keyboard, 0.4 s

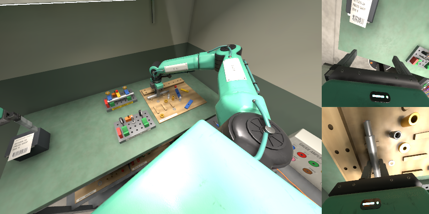R -27 547 613, 0 100 0, 47 0 -88, 23. L -510 347 161, 0 100 0, 77 0 64, 110. Base. Head -40 48. Camera 1440, 0 75 66, 100 0 0

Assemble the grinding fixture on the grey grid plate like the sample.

R> r15 s1 x23
